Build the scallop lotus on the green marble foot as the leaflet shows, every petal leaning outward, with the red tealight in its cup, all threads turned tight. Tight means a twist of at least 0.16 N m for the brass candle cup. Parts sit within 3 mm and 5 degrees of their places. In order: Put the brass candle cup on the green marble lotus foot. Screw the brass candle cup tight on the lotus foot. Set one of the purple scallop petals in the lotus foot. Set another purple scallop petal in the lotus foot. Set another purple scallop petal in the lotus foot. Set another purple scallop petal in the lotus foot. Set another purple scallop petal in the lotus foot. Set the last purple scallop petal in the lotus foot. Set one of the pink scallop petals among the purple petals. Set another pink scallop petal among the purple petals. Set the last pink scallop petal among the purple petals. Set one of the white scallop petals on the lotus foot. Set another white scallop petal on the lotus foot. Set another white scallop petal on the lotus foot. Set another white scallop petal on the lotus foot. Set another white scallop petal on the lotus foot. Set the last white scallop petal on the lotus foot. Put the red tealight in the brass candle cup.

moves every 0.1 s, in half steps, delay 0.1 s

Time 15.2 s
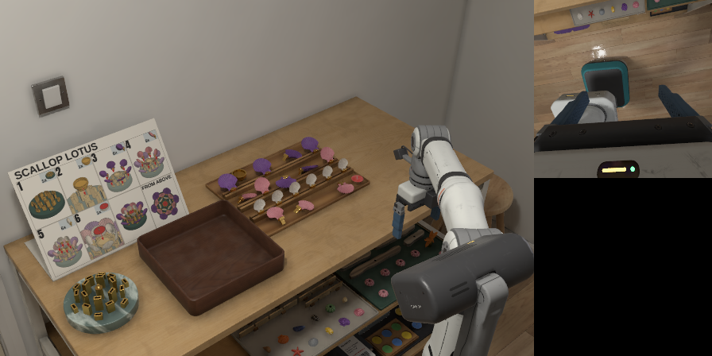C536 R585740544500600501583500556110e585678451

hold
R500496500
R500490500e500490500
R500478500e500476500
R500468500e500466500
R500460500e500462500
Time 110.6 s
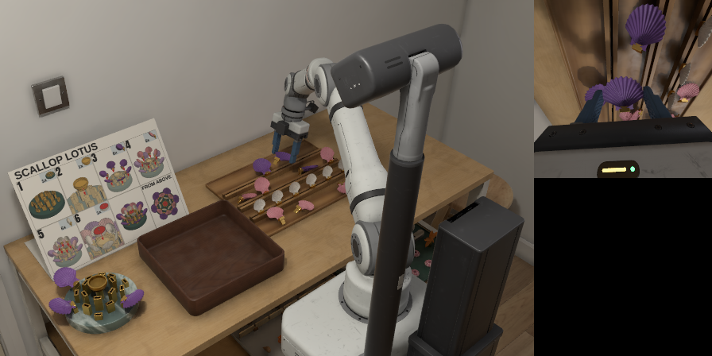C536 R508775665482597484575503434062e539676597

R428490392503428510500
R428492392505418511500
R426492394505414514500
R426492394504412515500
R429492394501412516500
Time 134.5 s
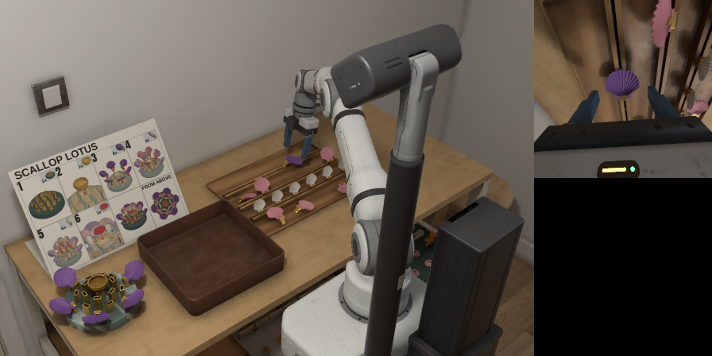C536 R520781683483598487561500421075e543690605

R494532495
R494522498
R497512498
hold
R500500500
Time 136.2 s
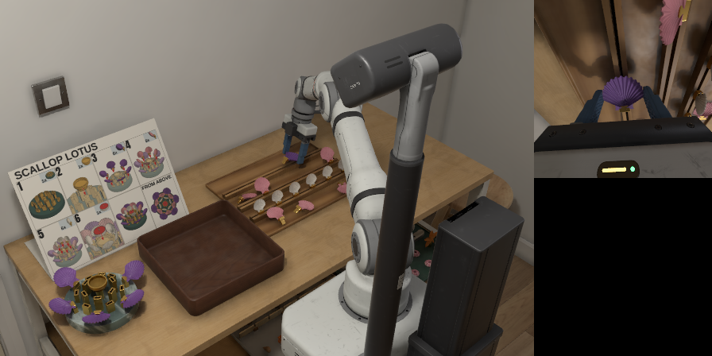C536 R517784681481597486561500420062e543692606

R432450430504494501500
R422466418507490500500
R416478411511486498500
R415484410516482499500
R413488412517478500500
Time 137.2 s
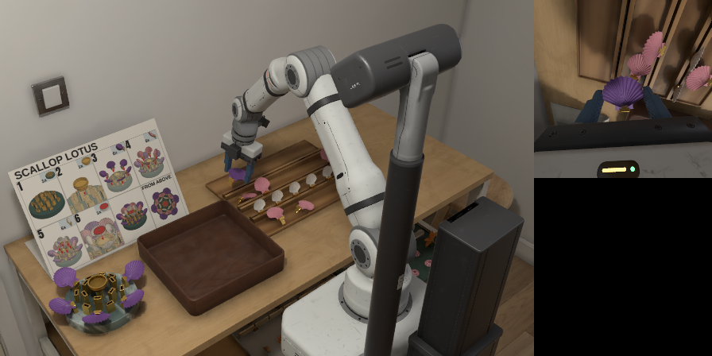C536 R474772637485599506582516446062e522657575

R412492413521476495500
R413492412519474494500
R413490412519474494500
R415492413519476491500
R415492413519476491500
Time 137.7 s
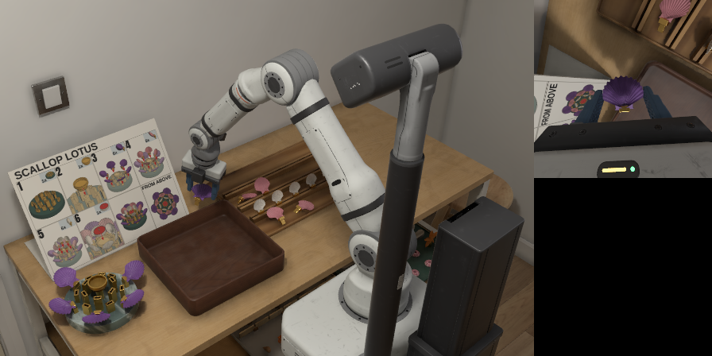C536 R450770614488597522593519470062e510651558

R413492412519474491500
R413490412520474490500
R412490413520476490500
R414492415518478489500
R414492415518478489500
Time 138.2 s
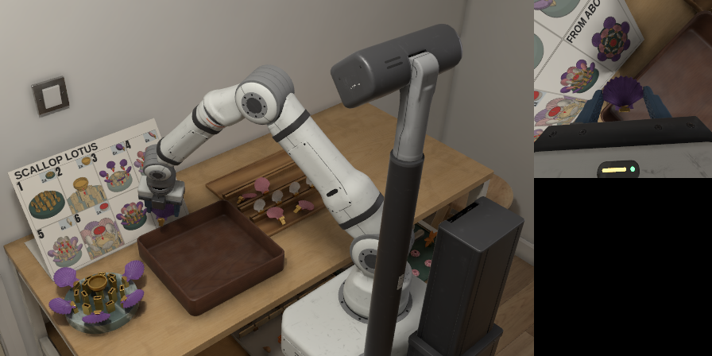C536 R426768590490592537599512495062e498653542

R413494412517478487500
R413494412515480489500
R415500413513484489500
R417508414510488493500
R430522426
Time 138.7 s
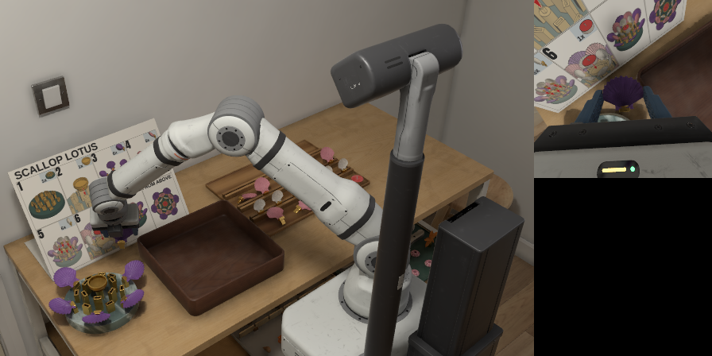C536 R403767567493587548599501513062e484662527

R447532444503496500500
R470534470500498500500
R488530489
R498518499
hold
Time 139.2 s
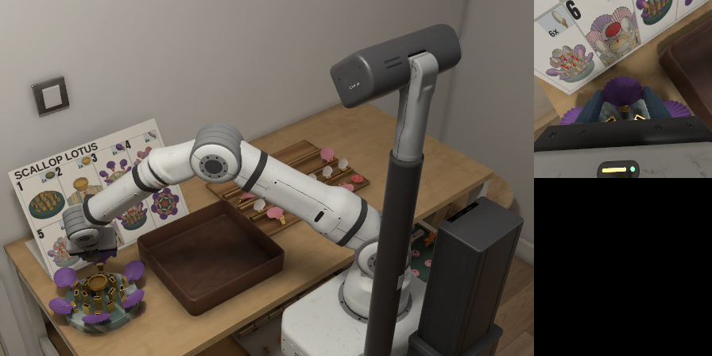C536 R393774557493587549599499515062e475673520

R501500498
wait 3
R499502502
R499506502
R499508502500502500500
R500508500
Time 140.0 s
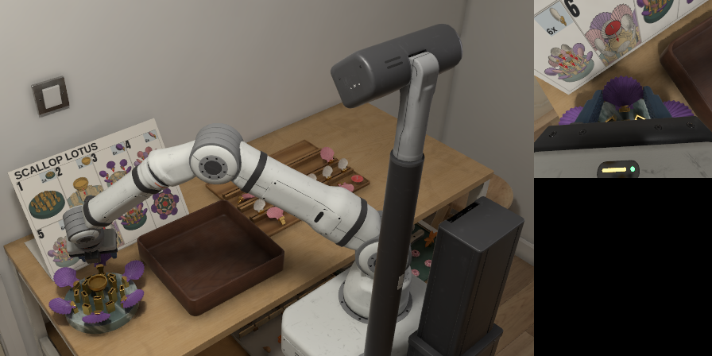C536 R393775557493587549599500515062e474674520

R500510500
R500510500
R502510501
R502512501
R502510501
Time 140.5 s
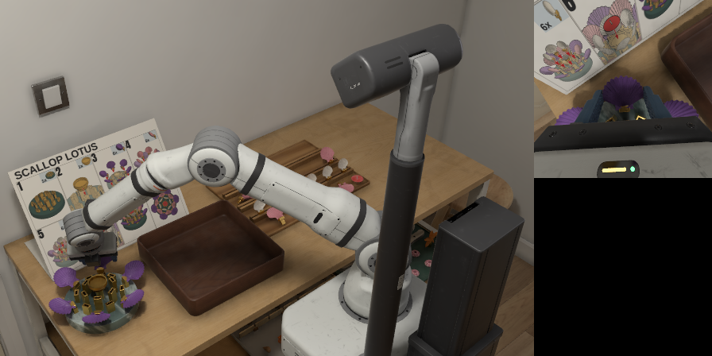C536 R393778556493587549599500515062e473675520

R499510502
R499508502
hold
R502502501
hold
hold
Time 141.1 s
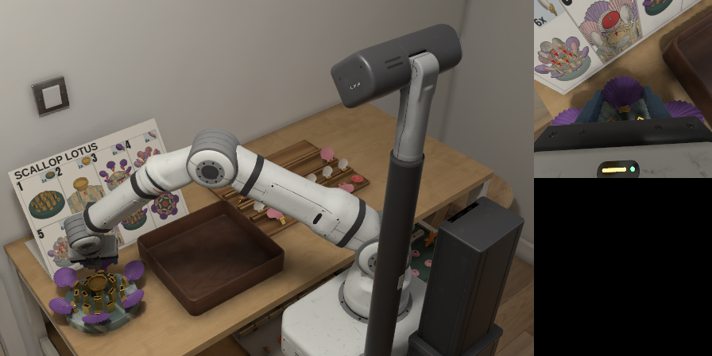C536 R393780557493587549599500514062e473677520

R502502501500500500510
R502502501501500498508
hold
hold
R500490500
R500476500
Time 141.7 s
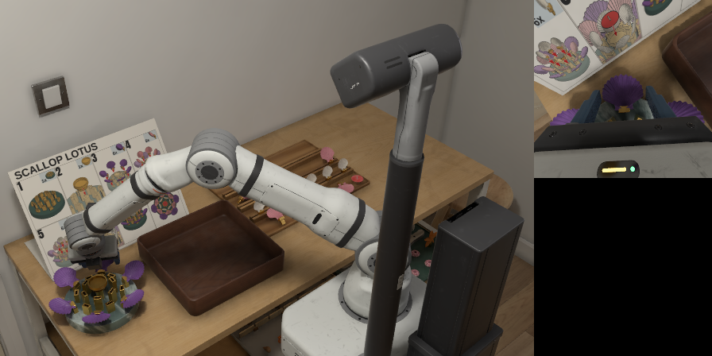C536 R393780557494587550599499514070e473677520

R516466512498500499500
R549464531498498499500
R577470551494496498495
R595482560489494492500
R603494563484490488500
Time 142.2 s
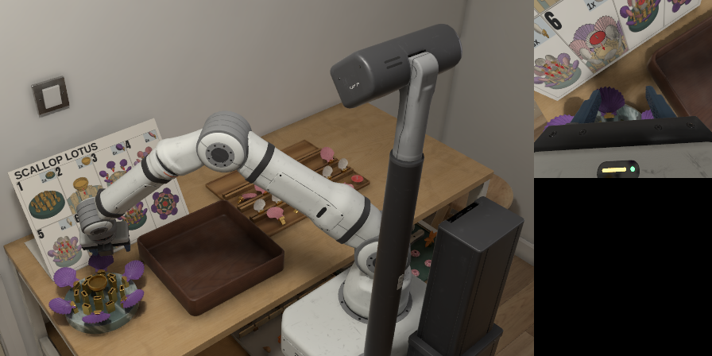C536 R402773563493588548599499516066e480666524

R606500565479486485500
R607500564477486483500
R605500562475484484500
R605500562475484484500
R607498564476484485500
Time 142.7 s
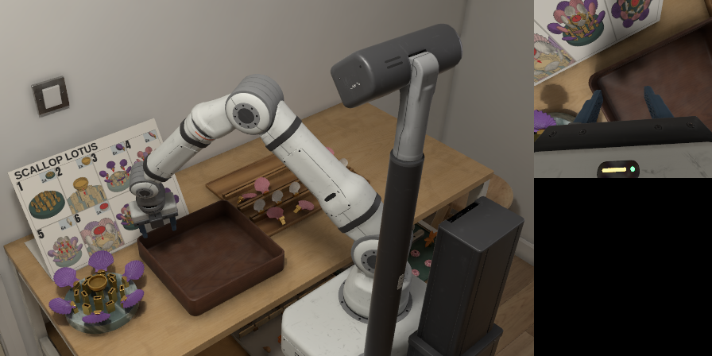C536 R431773580500595530595491530065e494654537

R607498561475482487500
R605498562474482488500
R605498562474482488500
R605500562472482487500
R607500561474482488500
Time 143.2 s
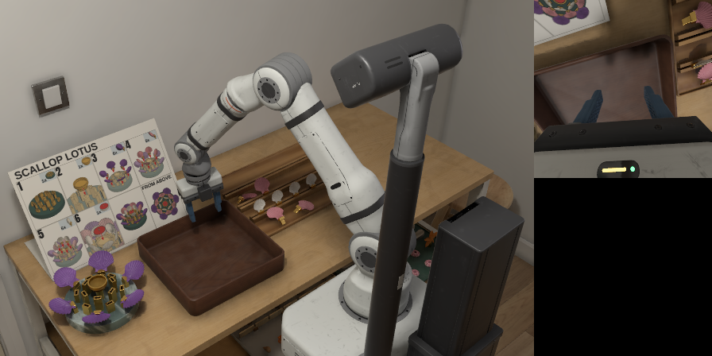C536 R459772597508599507588490547065e508650552

R605500562473482490500
R607502561474484491500
R604506561478486493500
R595516553485490497500
R581524542492494497500
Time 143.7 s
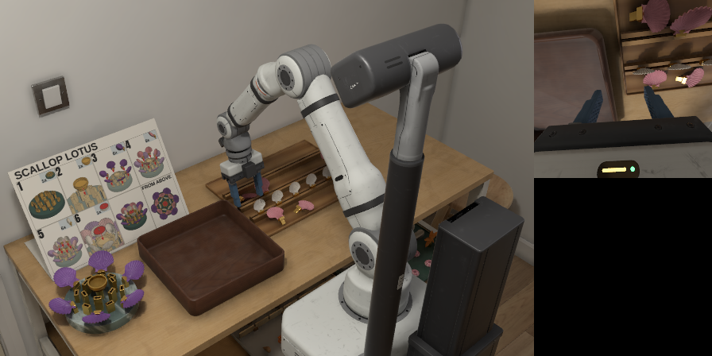C536 R488773613516598485579497562065e519653567

R558528525497496498500
R533528512
R515520503
R504510501501500498500
hold
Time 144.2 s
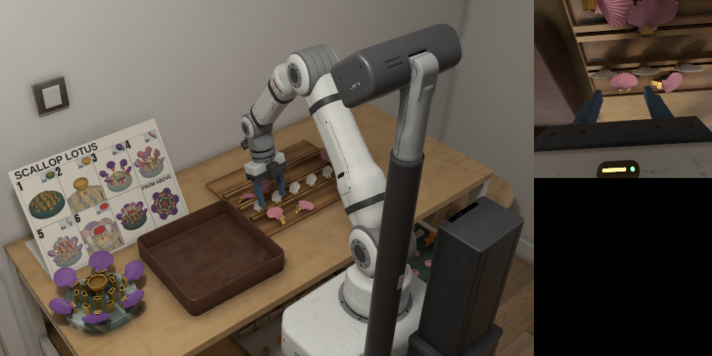C536 R502780619518597481576498564065e523656575

hold
hold
R504514498
R508528496500502503500
R510538493
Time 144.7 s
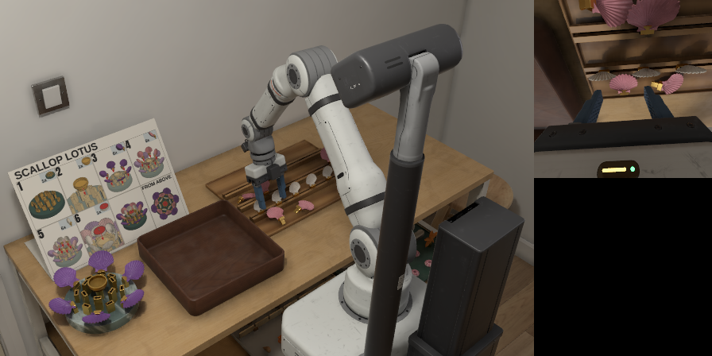C536 R502782619518597482577498564065e523657575

R510538493500500503500
R506532495500500503500
R504522495
R502510497
R501504498
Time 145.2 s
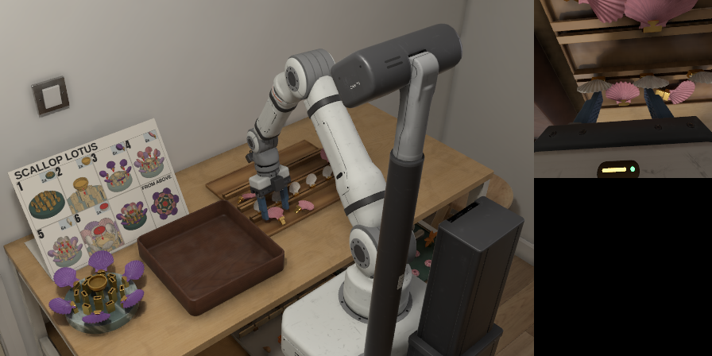C536 R504790618516597482577499564065e522660579

R500502500
R500500500500500500476
hold
hold
hold
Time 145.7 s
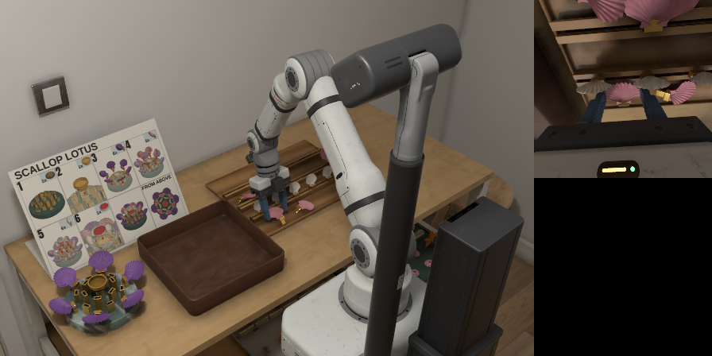C536 R504791618516597482577499564053e522660579

hold
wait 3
R498484499
R495466494
R475448474500496500500
R452440450497488500500
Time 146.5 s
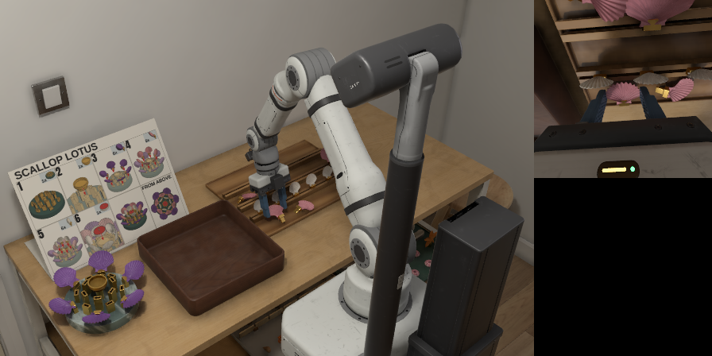C536 R504787617516597482577499564051e523658577

R429446431492470504500
R419458418487450508500
R415470413479428512500
R413476412475414514500
R415482413473408517500
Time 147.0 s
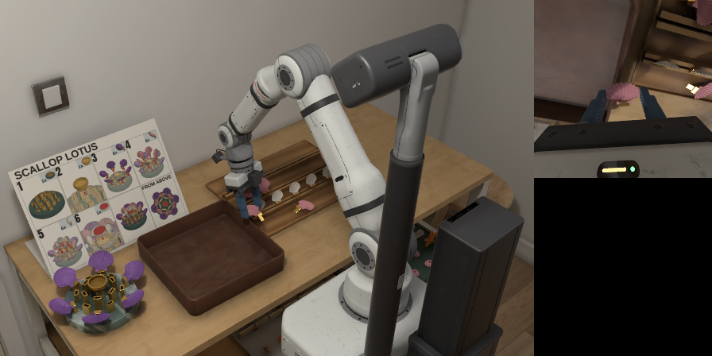C536 R485775599518596480549509587051e516651563

R415484413471408519500
R415484413470408520500
R417484414469408522500
R417486414468408524500
R414486415468408524500
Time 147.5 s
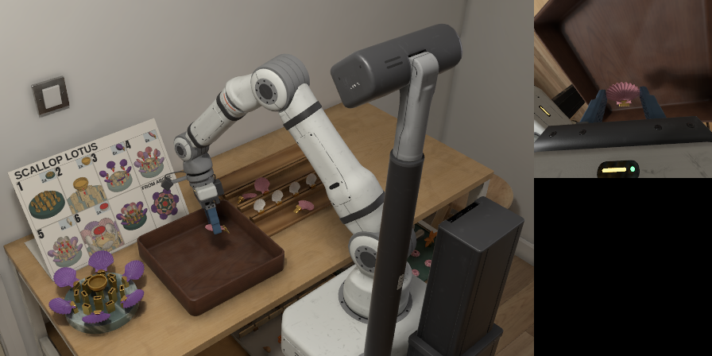C536 R462770575523594473464534587051e504652552

R414486414467410525500
R417486414467412525500
R417484414467412528500
R415484413466412530500
R414486415463414530500
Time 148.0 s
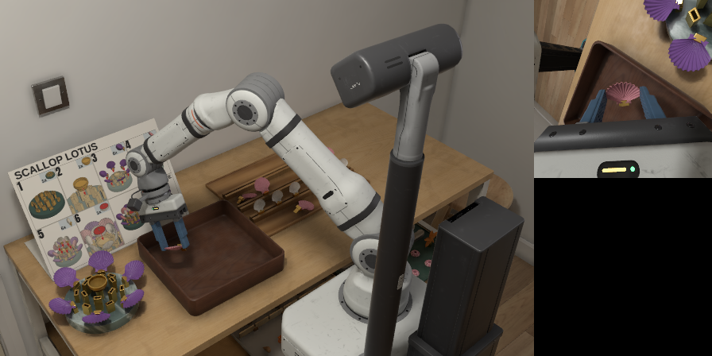C536 R439766552527590467408534517051e492658542

R412488413463416530500
R412492411467428528500
R413500412473444523500
R424514424482464514500
R441528442491482508500
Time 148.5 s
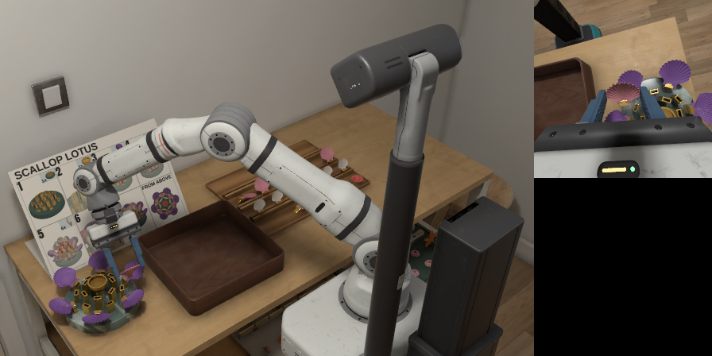C536 R416763528531587461417505445051e478671532

R466534465
R487530488499500502500
R497518500
hold
hold
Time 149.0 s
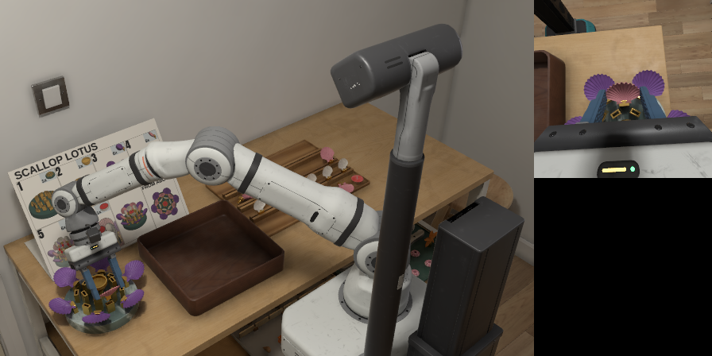C536 R407770520531586460422499438051e472681528

hold
R501502498
R502506497498498499500
R502508497
R501510498498498499500
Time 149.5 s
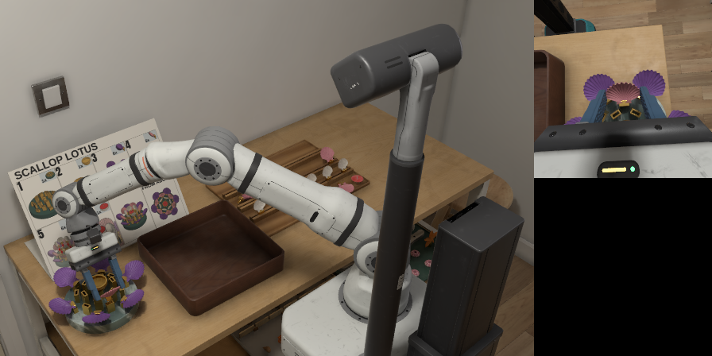C536 R407771520531586460422499437051e471681528

R501510498
R500512500
R500510500
R500510500
R500510500
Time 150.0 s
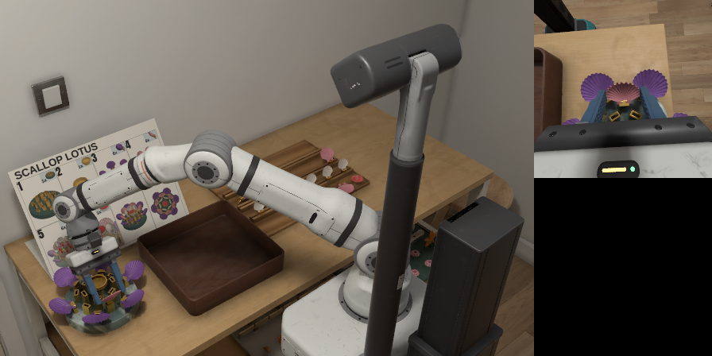C536 R407773520532586460423499437051e471683528

R500510500
R500506500
hold
hold
R503500500500500500510
R503500500500500500508
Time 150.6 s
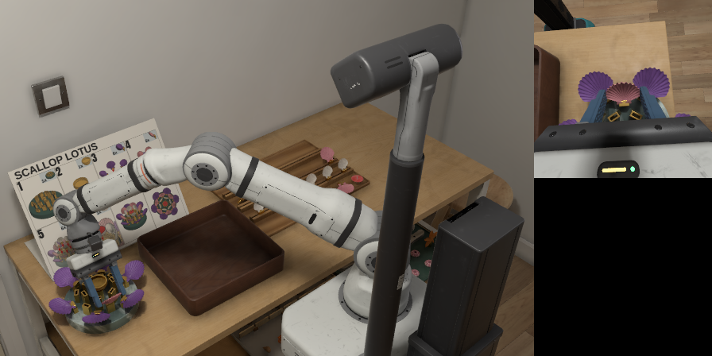C536 R407775520532586460423499437051e470684528

R500500500
hold
R500498500
R502484501
R508468506
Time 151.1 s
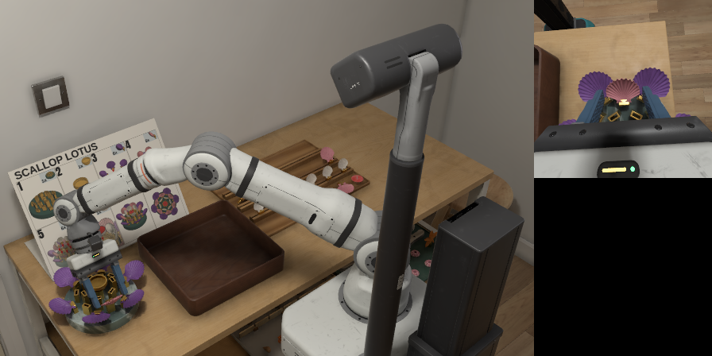C536 R407775520532586460423499437059e470684528

R536464529503504500500
R565472553505512496505
R587484571513530489500
R595496580522546484500
R594502579531564478500
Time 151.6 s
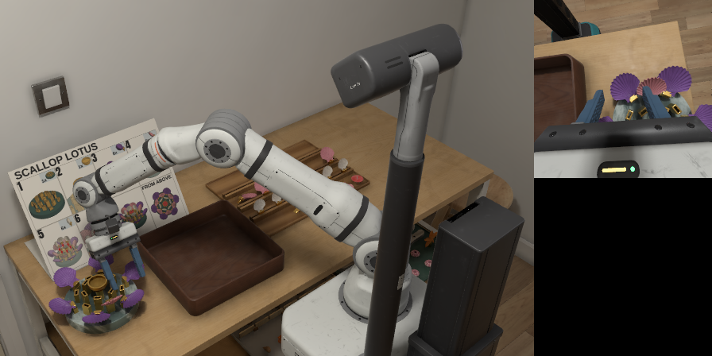C536 R420769530531586460416505446064e479671533

R589504575536580474500
R581504569537588473500
R573504563535590473500
R567504557532590476500
R567506557534590478500
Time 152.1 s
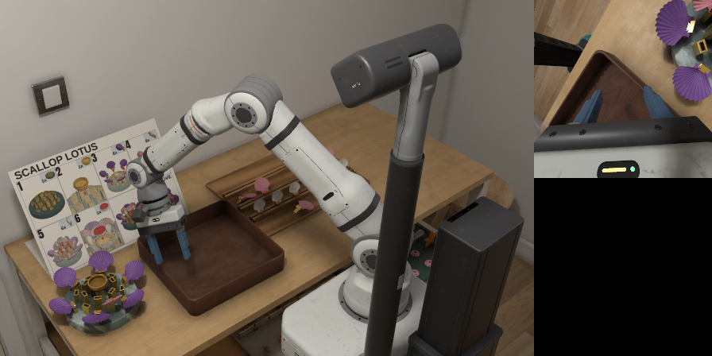C536 R443770549524591467407532520064e493656541

R566504559531592478500
R566504559529592481500
R566504558527592483500
R566504556526594485500
R566504556523596485500
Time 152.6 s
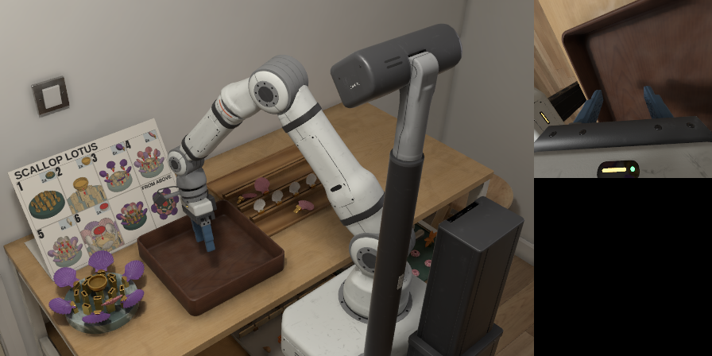C536 R461772564516595475464529589064e506648546

R567504557522596487500
R566504559521596488500
R565504557520596490500
R565504557516596492500
R567504557515596493500
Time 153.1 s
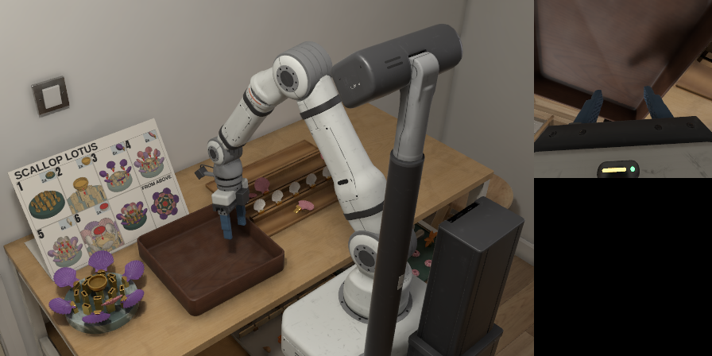C536 R479773580508598483552510585064e517643551

R567504557514598495500
R566504556512598497500
R565504557511598498500
R566504558508598499500
R566502559506598502500
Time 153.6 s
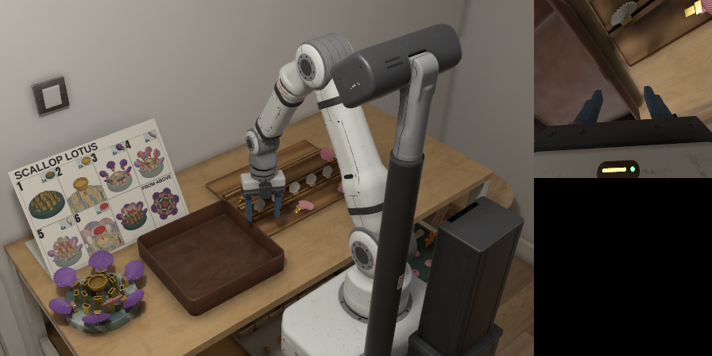C536 R497774595499600491599502511064e529641556

R567504557505598504500
R566504556504600505500
R566504556504598505500
R566504558500598507500
R566504558498598509500
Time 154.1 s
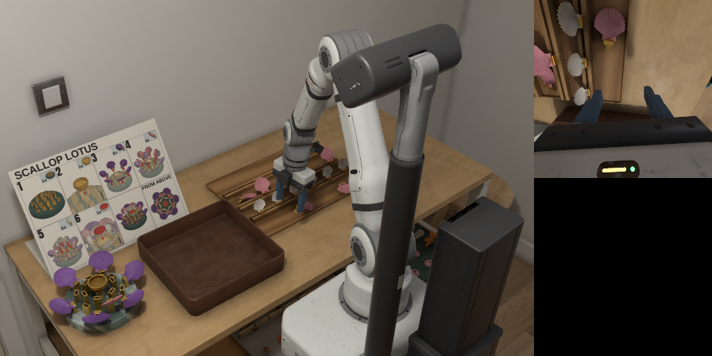C536 R515775611490600500568506427064e540641562

R566504558497598510500
R566502559496598512500
R573504563494596515500
R581506569493594517500
R589506575492584514500
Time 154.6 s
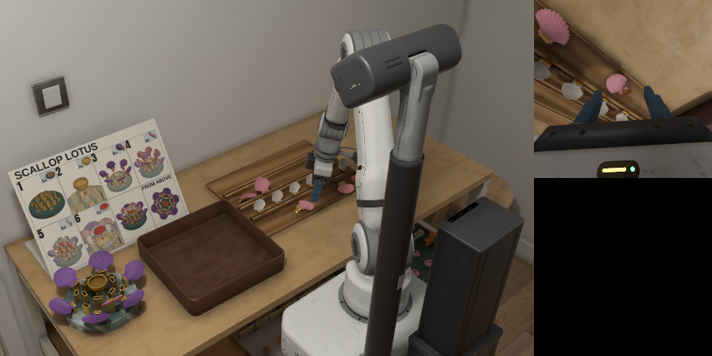C536 R534776627482598508482505402064e552643569

R592506577493570512500
R582510570496548509500
R568514560498526506500
R545516540499512502500
R524518525
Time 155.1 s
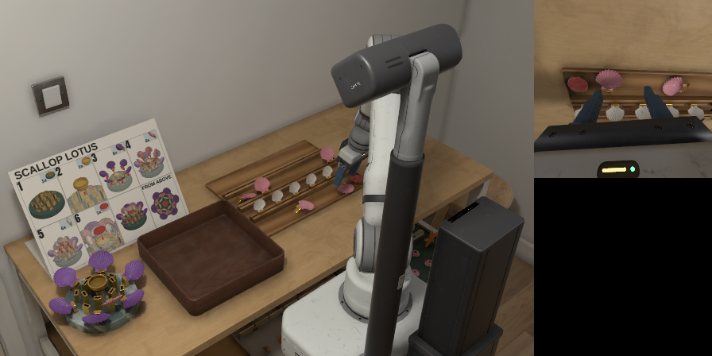C536 R556779646477596514433494426064e565651579

R507512510
hold
hold
hold
R494514501506500505500
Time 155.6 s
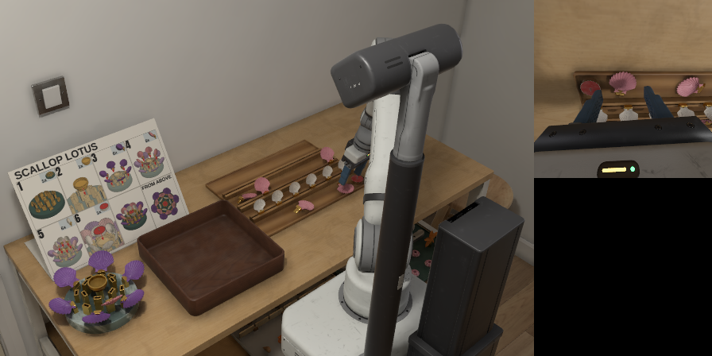C536 R560781649478596514431494428064e567654582

R492530504513500509500
R491538506512500507500
R491538508509500504500
R491530506
R495522504
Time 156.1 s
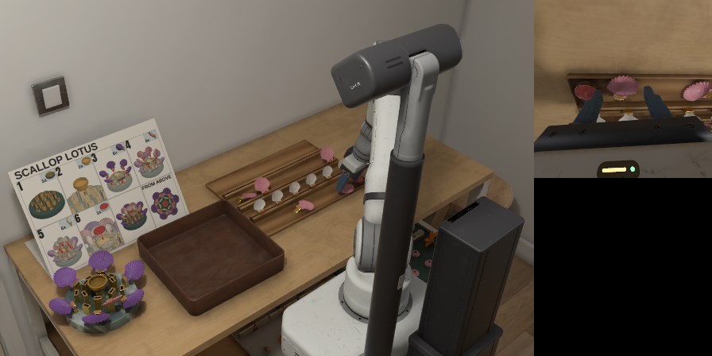C536 R558788650473594522432497427064e567657586

R496510502502500501500
R497504500
hold
R500500500
R500500500500500500476
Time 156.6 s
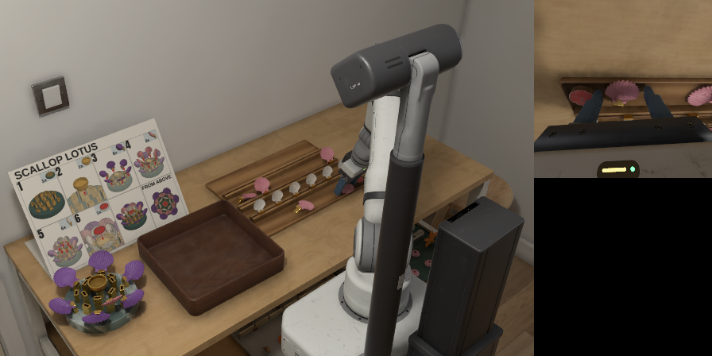C536 R557792651472593523432497427064e567659587

hold
hold
hold
hold
hold
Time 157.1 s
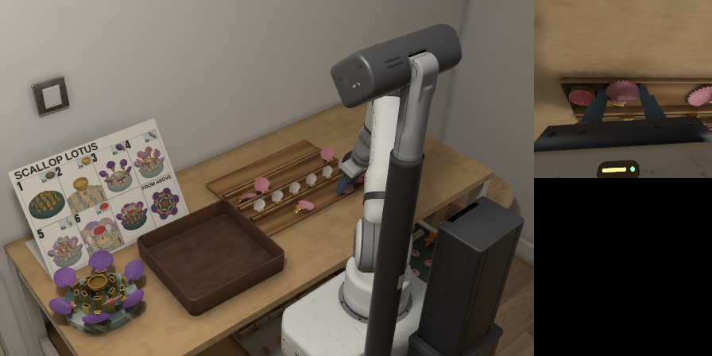C536 R557792651472593523432497427051e567659587

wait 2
R498482499
R492462494
R467446478501498498500
R438442459502494497500
R411450442503486492500
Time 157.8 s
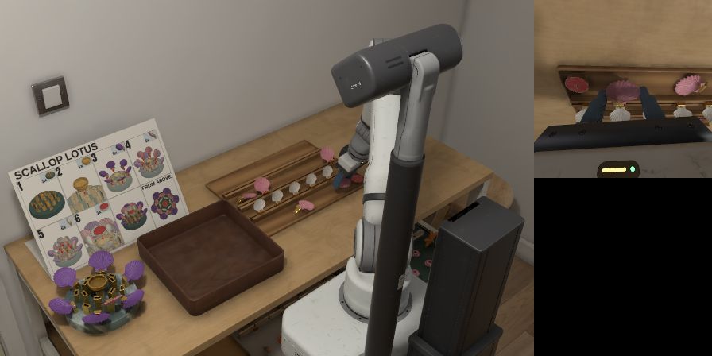C536 R552783648473593523432498426051e565654583

R399464431507480488500
R396476429510470480500
R400482429509462474500
R409486435505460474500
R415490440499460474500
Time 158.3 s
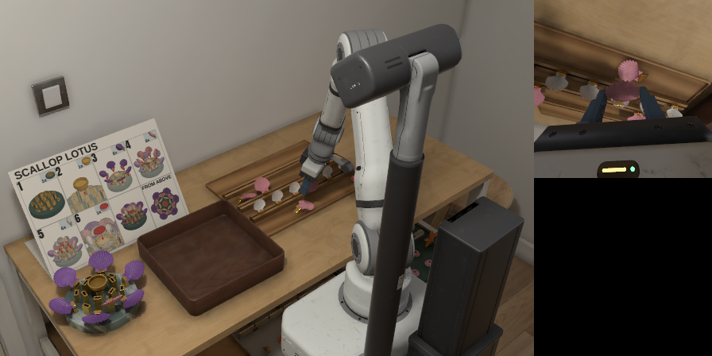C536 R525775630483596524455514412051e548643567

R410490437495454474500
R400488429492448474500
R395488423489444477500
R394490422487444481500
R391490422488444486500
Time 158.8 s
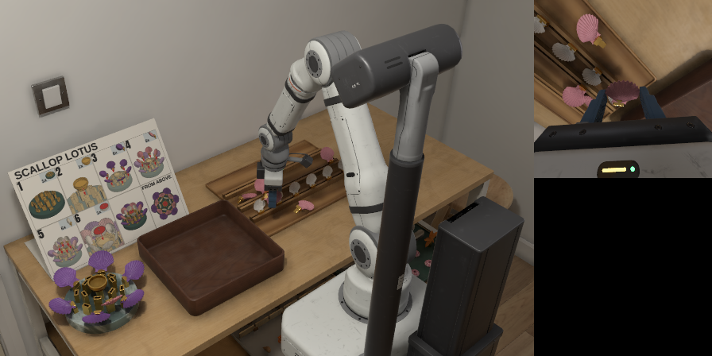C536 R499772611498599514502514401051e532640557

R391488422491444488500
R390488424497442490500
R390488427502442491500
R390488430508444486500
R390488430516444482500
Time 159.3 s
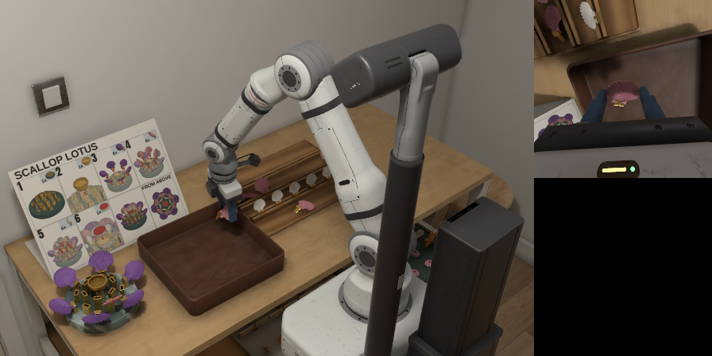C536 R469769591504599512553508416051e517642547

R392488431522444474500
R394486435525446466500
R393484436525448459500
R394484435524450453500
R395484433518454451500
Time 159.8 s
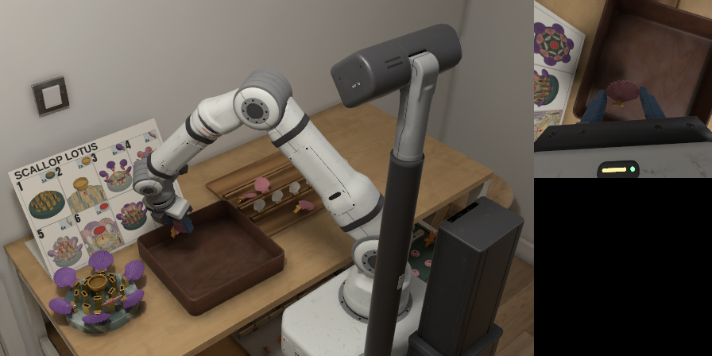C536 R440765573522590538589498454051e497650533

R394486432512460454500
R392492431504468464500
R395502430500478473500
R409516438499486484500
R427530451498492493500
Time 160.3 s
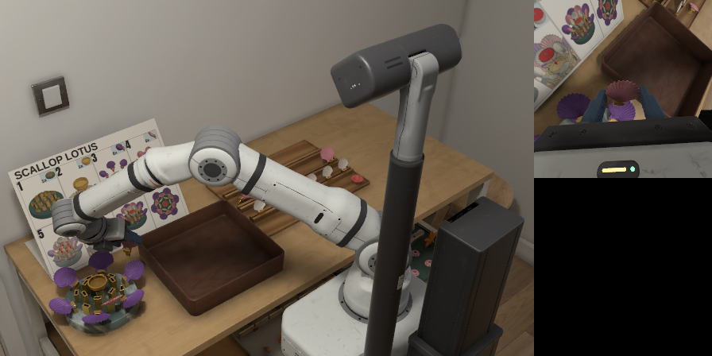C536 R411763554537577553593468481051e474674519

R457536474
R483534493500500500500
R497520500
hold
hold
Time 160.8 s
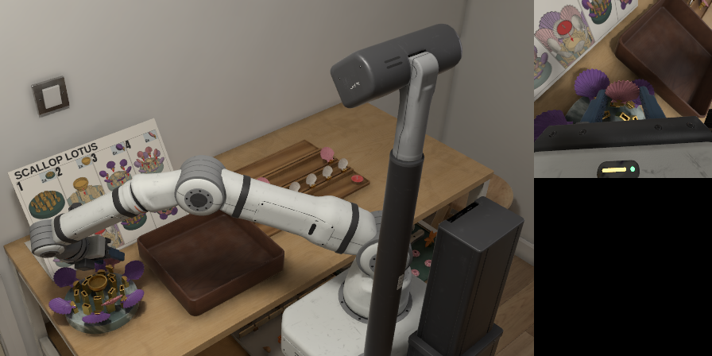C536 R403770549537576553593467483051e466689515

hold
R500500500
R500502500497500500500
R502506501496500502500
R503510502496502502500
R502510501
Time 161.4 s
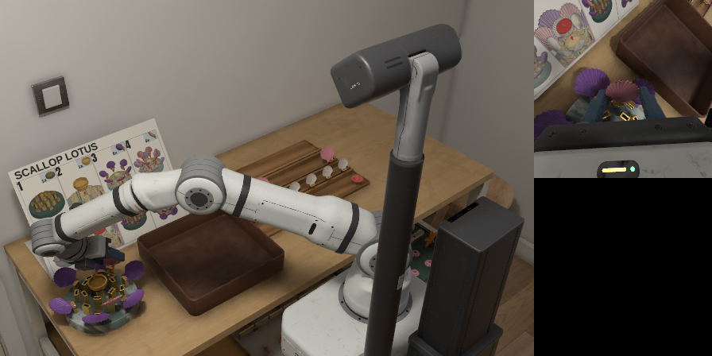C536 R403771549537577552593467483051e467689515

R499510502499500502500
R500510500
R500514500
R500518500
R498500499
